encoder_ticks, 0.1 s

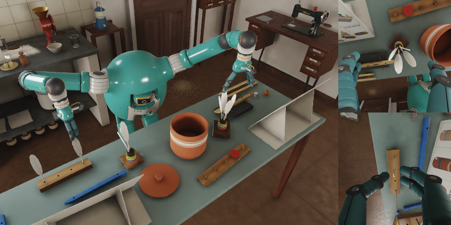R joints 126 123 -74 122 111 -92 17, 386 -415 187, 25 5 -97, 95 21 25, 19, tips 0 -19 145, 12 18 146, -12 17 146. L joints 160 80 -105 73 -62 113 -64, 505 352 318, -1 0 -100, 0 -100 0, 126, tips 0 75 145, 12 -74 147, -12 -74 147. Torso joints 373. Base. Camera 1309 -354 1007, -70 31 -64, 40 92 0
3480,3451,1208,3434,3313,1003,2242,19,0,-19,145,12,18,146,-12,17,146,3867,2954,851,2879,1343,3333,1316,126,0,75,145,12,-74,147,-12,-74,147,373,0,0,2048

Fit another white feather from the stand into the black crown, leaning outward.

3449,3454,1177,3456,3290,1065,2243,16,0,-16,145,12,15,146,-12,14,146,3867,2955,851,2879,1343,3333,1316,126,0,75,145,12,-74,147,-12,-74,147,373,0,0,2048
